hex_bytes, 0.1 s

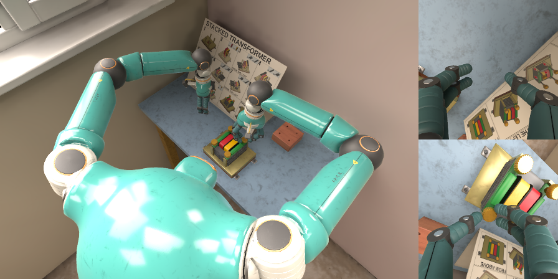R 85 801 515, -11 99 0, -97 -11 20, 19, tips 0 -18 145, 12 17 147, -12 19 146. L -61 840 709, 0 100 0, 20 1 98, 49, tips 0 34 146, 12 -32 147, -12 -32 147. Base. Camera 916, -5 84 54, 100 6 0

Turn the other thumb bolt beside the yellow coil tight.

7EE8047FD7FC81A539CE88008008008008157FF8008008008008008008008008009C5800800800800800800800800800800800800
